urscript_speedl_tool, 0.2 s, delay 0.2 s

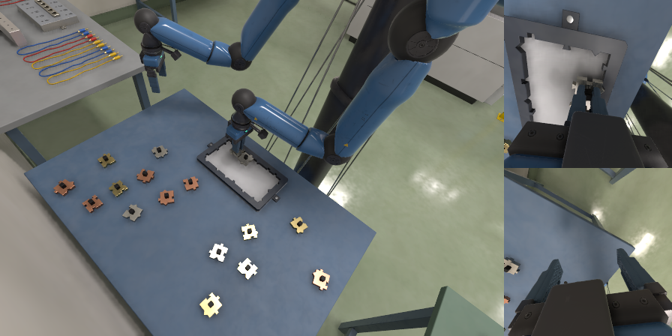R -282 664 847, 1 100 0, 4 0 100, 94. L 39 745 613, 0 100 0, 66 0 75, 13. Base. Camera 791, 10 81 57, 99 -12 0

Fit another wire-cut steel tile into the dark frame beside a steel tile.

speedl(in_tool([0.000, 0.000, 0.000, 0.00, 0.00, 0.00]), a=5) # right
rq_move(0) # right
speedl(in_tool([0.001, 0.000, 0.017, 0.00, 0.00, 0.00]), a=5) # left
rq_move(255) # left
set_base([0.000, 0.000, 0.00])
